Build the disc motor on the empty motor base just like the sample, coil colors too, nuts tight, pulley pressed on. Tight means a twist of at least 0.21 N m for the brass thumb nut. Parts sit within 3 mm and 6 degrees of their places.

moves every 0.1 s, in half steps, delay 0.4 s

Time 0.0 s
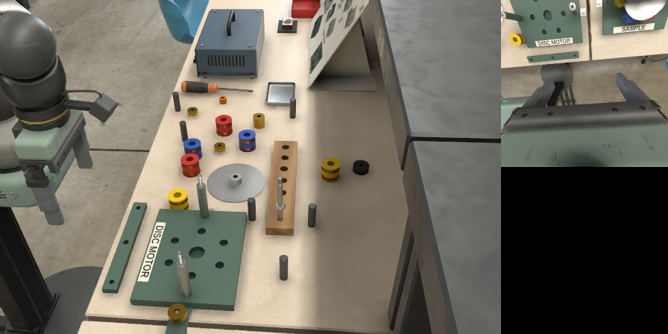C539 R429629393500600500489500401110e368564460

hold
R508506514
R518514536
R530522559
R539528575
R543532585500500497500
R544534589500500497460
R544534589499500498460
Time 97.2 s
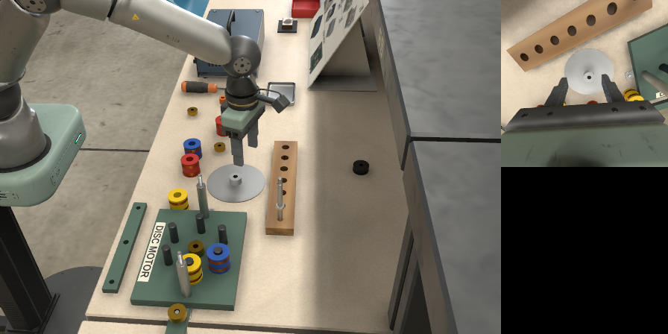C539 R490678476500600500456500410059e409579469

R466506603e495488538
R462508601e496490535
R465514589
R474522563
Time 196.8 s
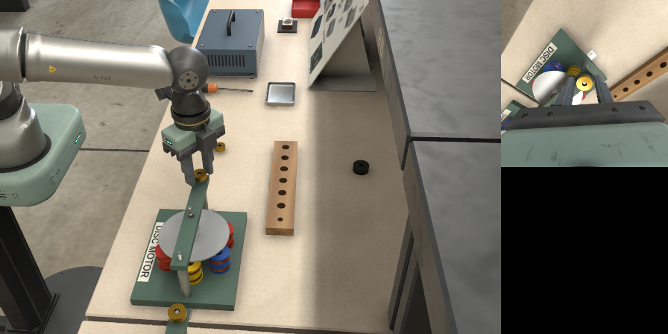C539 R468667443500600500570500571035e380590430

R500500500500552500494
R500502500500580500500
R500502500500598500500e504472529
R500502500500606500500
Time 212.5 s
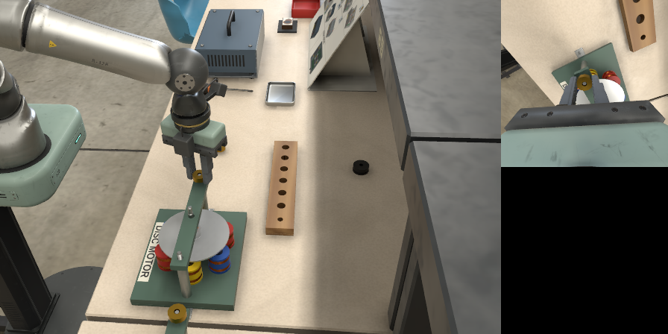C539 R468668443500600500584500446025e383579443

R500500500501606502500
R500500500500606500500
R498500501500606500500e509490526
R498500501500606500500
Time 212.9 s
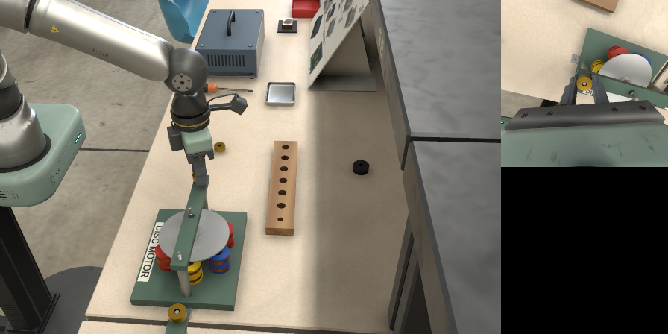C539 R468668443501600500518500402025e385574451

R500500500500608500500
R500500500500608500500
R500500500500606500500
R500500500500606500500e507496520
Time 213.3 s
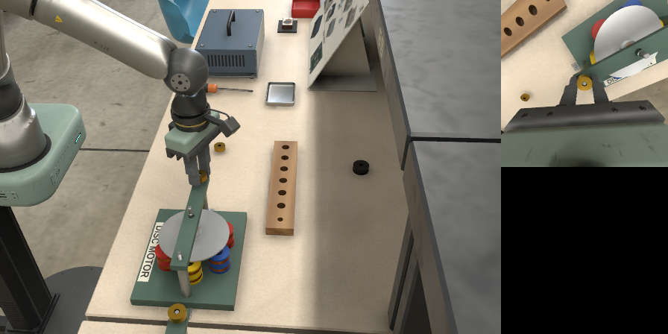C539 R468668443500600500440500420025e387571458

R500500500500608500500
R500500500502600499500
R500500500502584499500
R500500500500570500500
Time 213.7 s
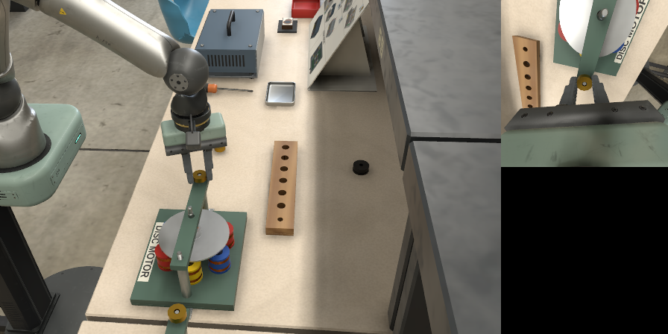C539 R468668443500600500401500489025e390569465

R500500500500558500500
R500500500500548500500
R500500500500540500500
R500500500500528500500
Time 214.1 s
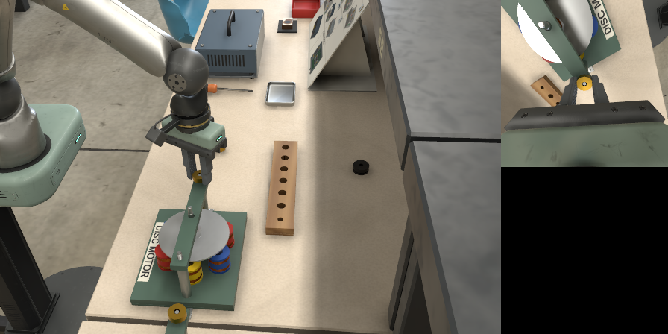C539 R468668443500600500419500559025e392568469

hold
hold
R500500500500520500500
R500500500500536500500
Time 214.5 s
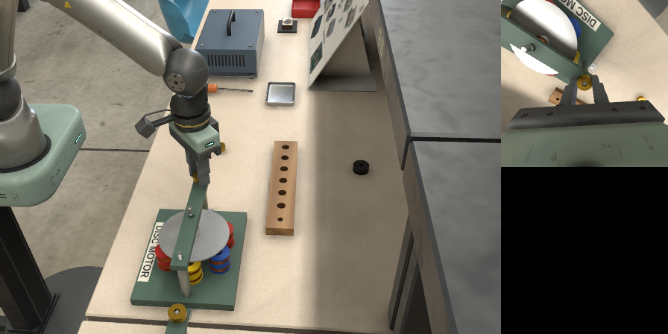C539 R468668443500600500446500584025e393568471

R500500500500528500500e499498498
hold
hold
hold
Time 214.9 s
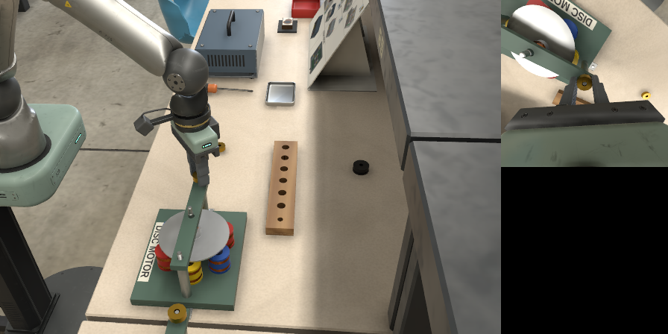C539 R468668443500600500455500589025e393568472

R500500500500502500510
R500500500500502500509
hold
hold
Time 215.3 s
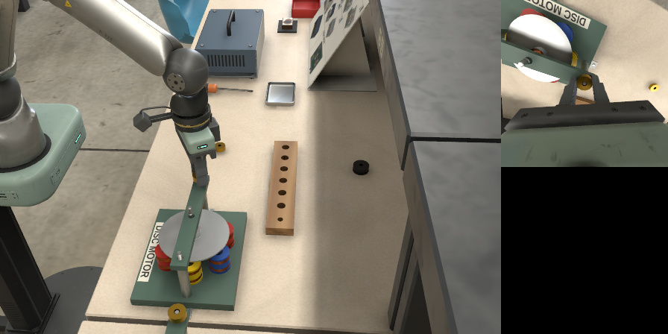C539 R468668443500600500465500594026e393567472

R498488501
R498470501
R501460512500490500500
R504464529500476500500
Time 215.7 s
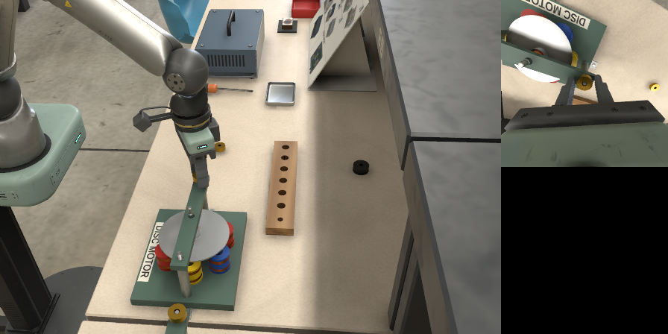C539 R468668443500600500466500594035e393567472

R505480548500458500500
R504500561500444500500
R504514564500436500500
R504520561500434500500
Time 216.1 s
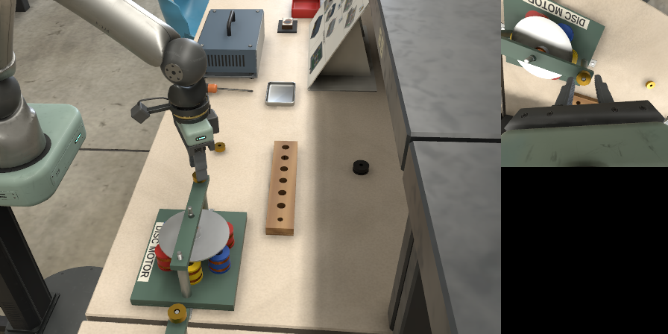C539 R468662444501600500463500593035e391566473

R506520557500434500511
R505522555500434500500
R505522551500434500500e507506493
R505522551500434500500
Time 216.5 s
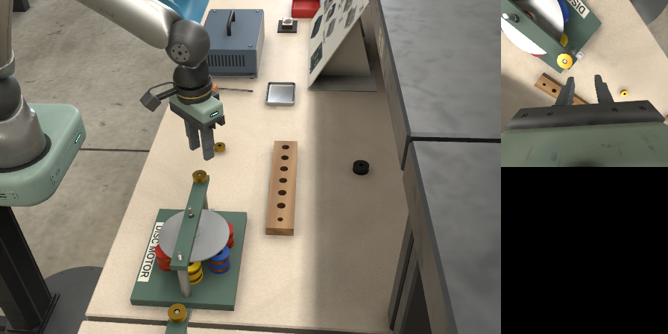C539 R469661456501600500430500571035e389564477

R505520548500436500500
R505520551500436500500
R503522549500434500500
R503522549500434500500
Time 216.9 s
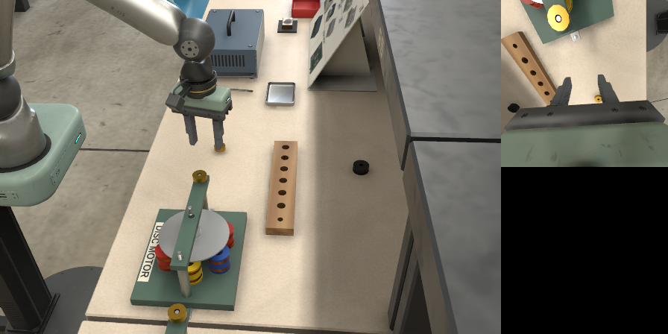C539 R470666469501600500404501528046e391565477

R505522551500434500500
R506522553500434500500e519514489
R506524553500434500500
R505528551500436500500
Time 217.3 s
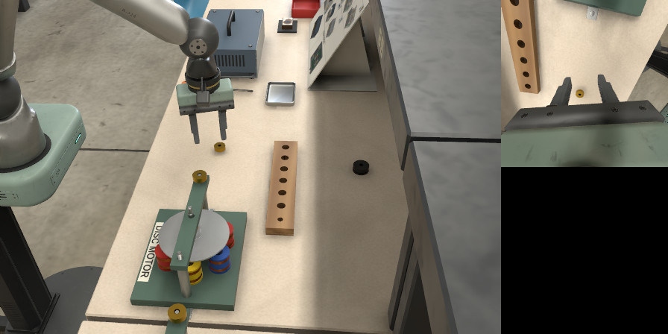C539 R471671479501600500403501478046e393566477

R504536554500436500500
R505544555500436500500
R503548545500446500500
R501548529500464500500
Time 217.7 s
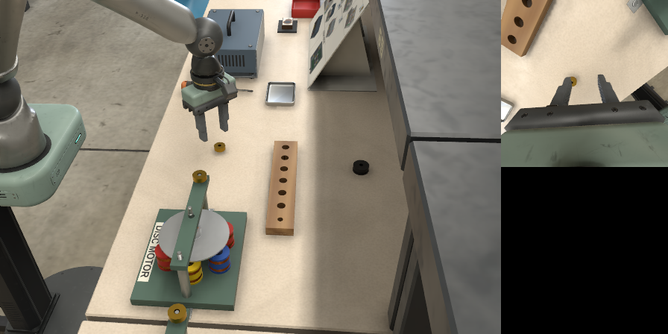C539 R472676491501600500426500433046e397569475

R501536514500482500500e525520490
R501516504500494500500e511512492
hold
hold
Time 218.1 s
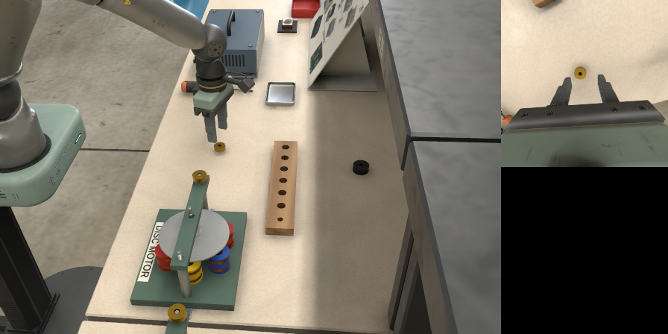C539 R473685502500600500464500407046e405574474

hold
R500516500
R501532502
R501534502
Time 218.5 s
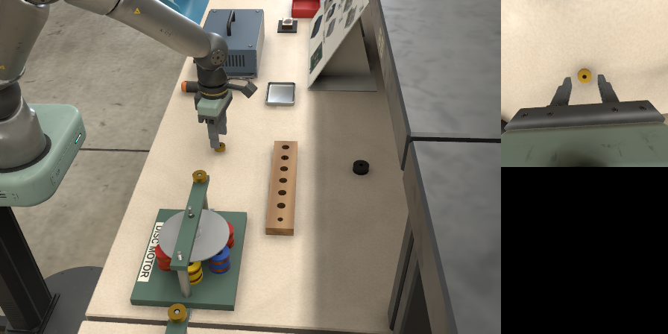C539 R473690504500600500472500404046e408577473

R500526500
R500514500
hold
hold
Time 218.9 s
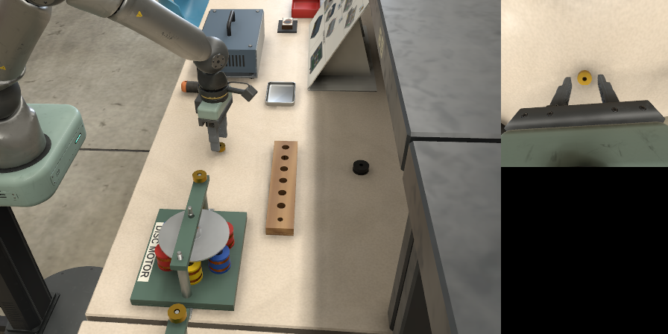C539 R474693504500600500472500404046e410578473

R499500498500500500460
R500500500500500500460
R500500500500500500460
R500500500500500500490
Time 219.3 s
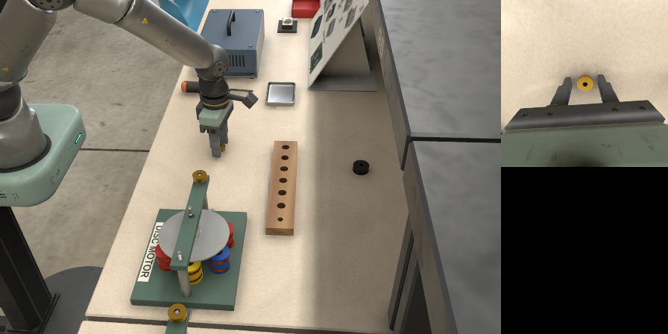C539 R474697504500600500472500404046e412580473

R500500500500500500490
R500500500500500500490
hold
hold
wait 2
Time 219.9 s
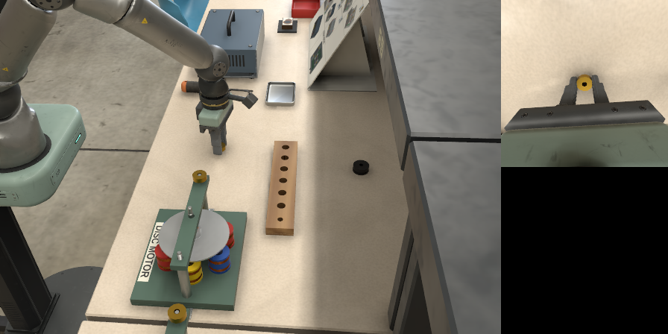C539 R474697504500600500472500404025e412580473

R499480498
R495458494500498500500
R488438477500488500500
R481430460500478500500
R470434441500470500500e435468468
R463448428501466502500
R461460422501466502500
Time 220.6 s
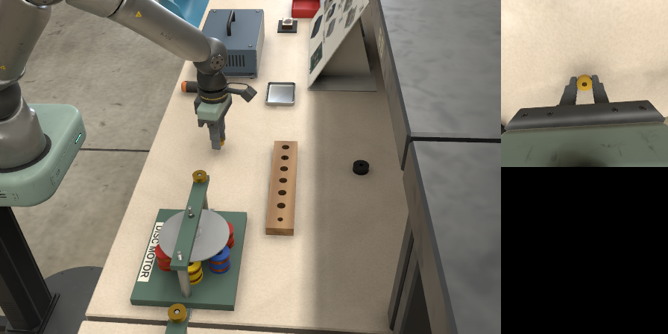C539 R473691503501600500474500403025e409577473

R461470425498464501500
R462478426498464501500
R465482427500464500500
R470482428500464500500
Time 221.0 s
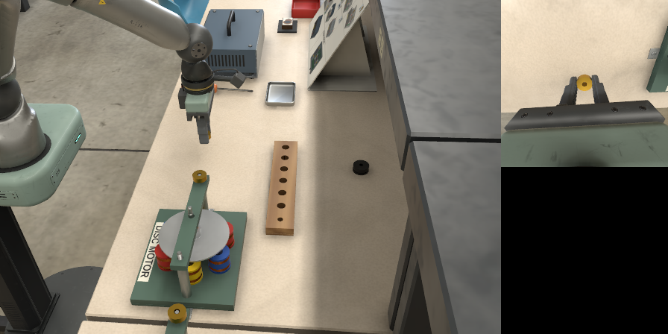C539 R466678489500600501497501400025e395570467

R475482427500464500500e459502470
R482482427500464500500e464506464
R484482426500464500500e468508466
R488482428498464501500e474510467
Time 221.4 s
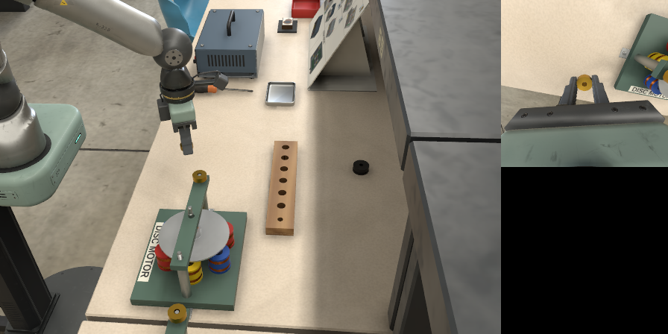C539 R458673473501600500525500403025e382566463

R492484427498464501500
R496482426500464500500
R499482427500464500500
R504482426500464500500
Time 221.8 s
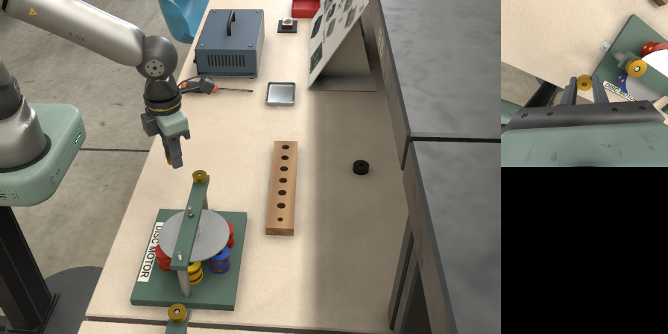C539 R454669456500600500550500414025e374567456

R507484424500464500500
R510484421500464500500
R512482420499464498500e499536457
R516480420499464498500e504540458
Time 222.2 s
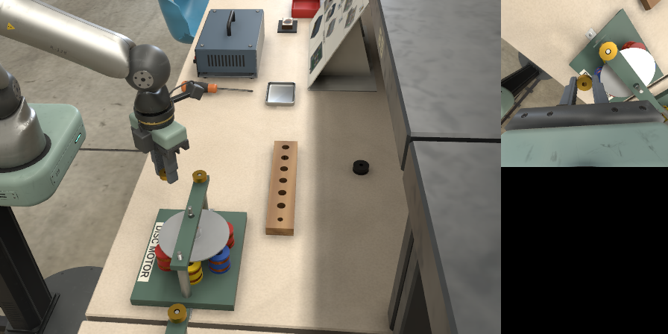C539 R453664440500600500572500431025e370571448

R521480416500464500500e512542459
R526482413498464501500e524544461
R526488410497464500500e530548463
R525502415499468498500
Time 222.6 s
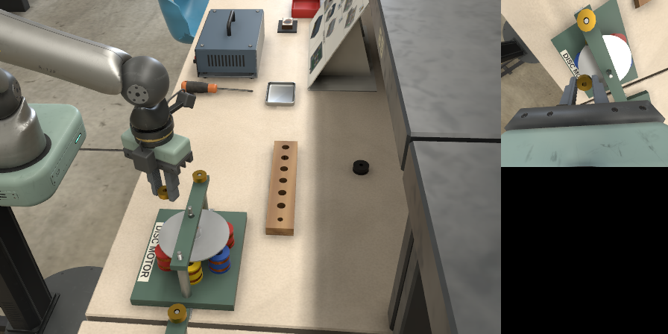C539 R455661423500600501589500454025e369578438

R522516428500474500500
R513526453498486501500
R508528480497494500500
R502516496
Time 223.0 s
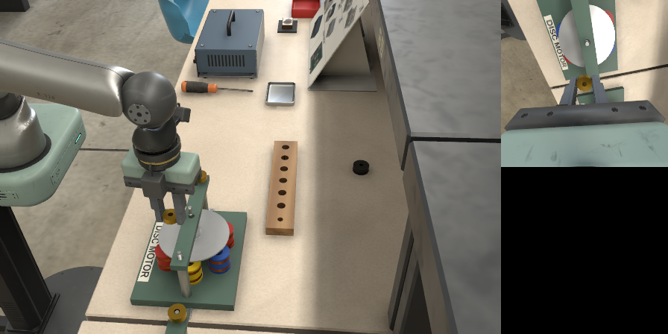C539 R461657403500600501598500480025e373588429

R500506500
hold
hold
R500500500
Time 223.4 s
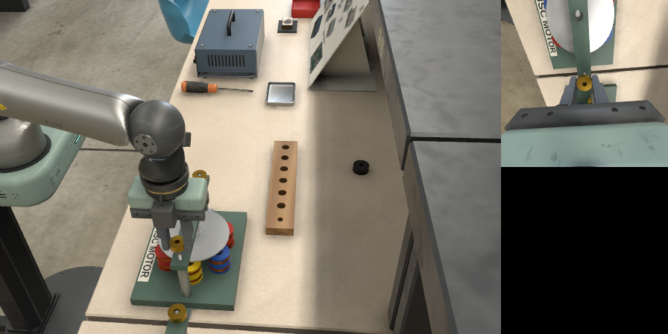C539 R463662394500600500599500490025e378596425

R500504500
R500508500
R500510500
R500510500
R500510500
R500508500
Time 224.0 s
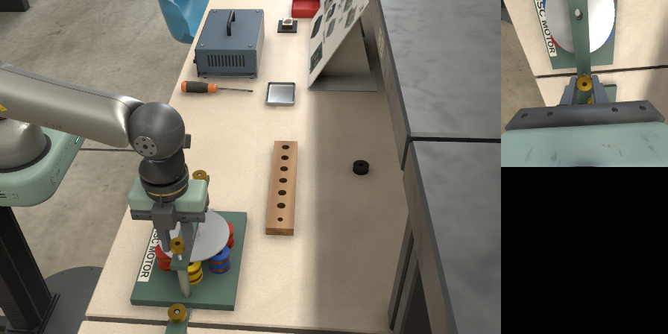C539 R463663394500600500599500490025e378596425

R500508500
R500508500
R500506500
hold
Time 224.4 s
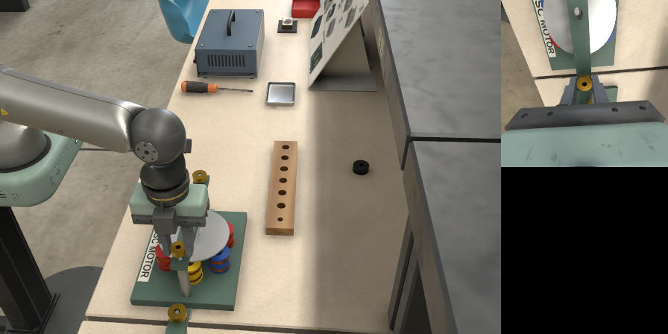C539 R463665394500600500599500490025e378597424

hold
R500502500500534500500
R500502500500572500500e503490508
R500502500500592500500
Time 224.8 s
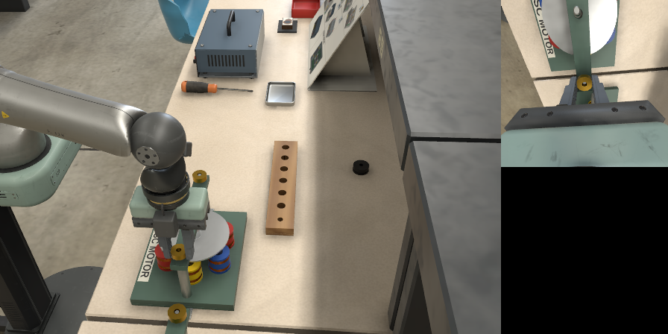C539 R463667394500600500599500490025e378597424

R500502500500600500500
R500502500500604500500
R500502500500606500500e510484517
R500502500500606500500
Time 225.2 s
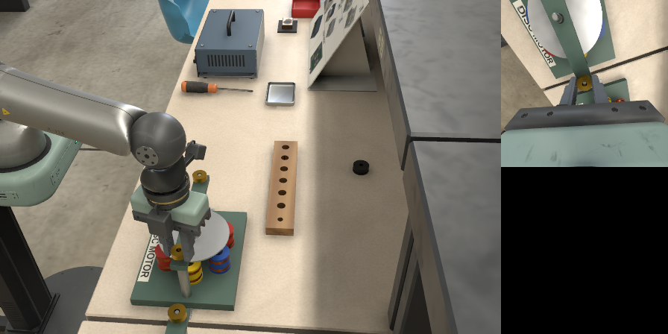C539 R463667394500600500590500456025e379596425

R500502500502606499500
R500502500501606502500
R498502501501604502500
R498502501500604500500e510488517
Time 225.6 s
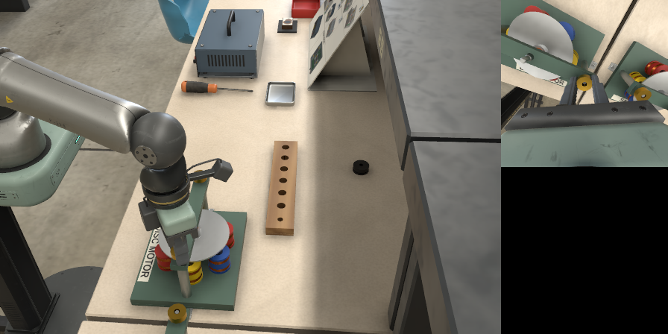C539 R463667394500600500531500405025e381592429

R498502501500606500500
R498502501501606502500
R498502501501606502500
R498502501500606500500e513488518
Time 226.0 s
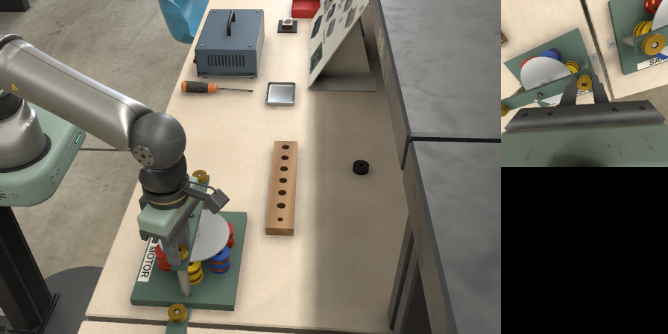C539 R463667394500600500453500412025e385587435

R498502501500606500500
R498502501502604499500
R501502502500604500500
R501502502501606502500e514496517
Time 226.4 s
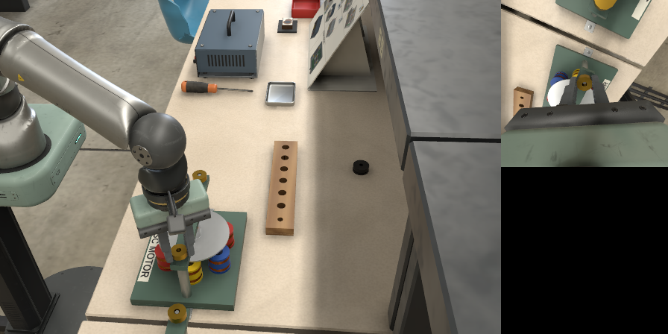C539 R463667394500600500403500474025e388585439

R500502500500606500500
R500502500500604500500
R500502500500604500500
R500502500500606500500
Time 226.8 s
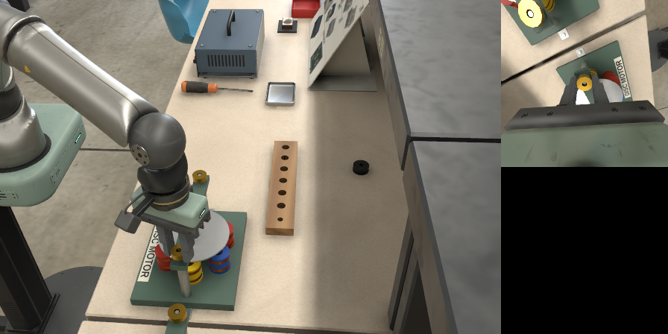C539 R463667394500600500414500552025e392583444

R500502500500602500500e515498514
R500502500500584500500
R500502500500560500500
R500502500500532500500
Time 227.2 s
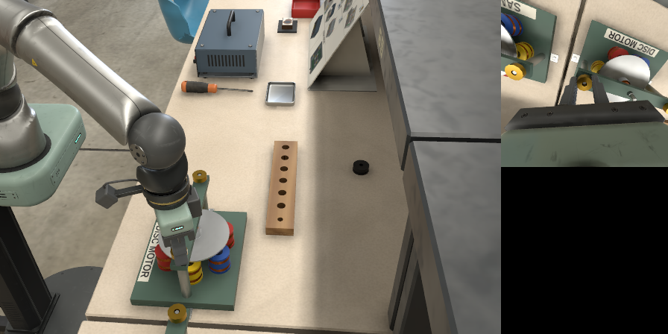C539 R463667394500600500478500598025e395581448

hold
R500502500500502500500
hold
hold
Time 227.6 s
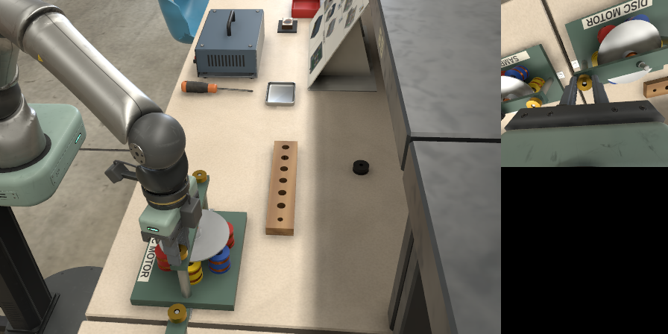C539 R463667394500600500534500594025e398581451

R500500500500498500510
R500500500500492500500
R500500500500462500500
R500500500500426500500
